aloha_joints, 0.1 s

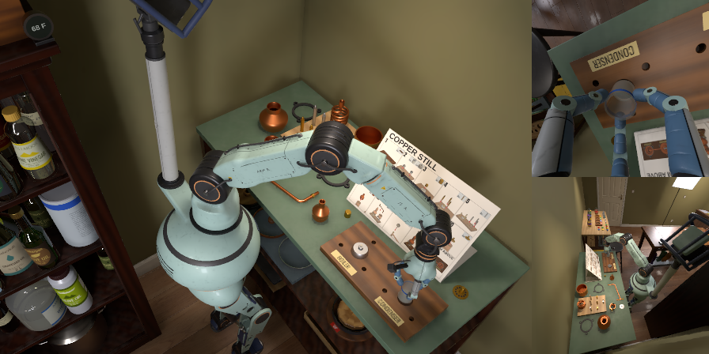R joints 54 48 77 -7 53 -90, 318 -517 951, -13 -9 -99, 76 63 -16, 39, tips 0 -28 146, 25 14 146, -22 13 147. Torso joints 318. Base. Camera -386 -792 2157, 38 54 -75, 82 -57 0
[0.947, 0.831, 1.345, -0.126, 0.929, -1.567, 0.27, 0.000, -0.028, 0.146, 0.025, 0.014, 0.146, -0.022, 0.013, 0.147, 0.318, 0.000, 0.000, 0.000]

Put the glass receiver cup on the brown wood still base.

[0.946, 0.844, 1.324, -0.128, 0.944, -1.567, 0.17, 0.000, -0.017, 0.143, 0.012, 0.007, 0.141, -0.010, 0.004, 0.141, 0.318, 0.000, 0.000, 0.000]
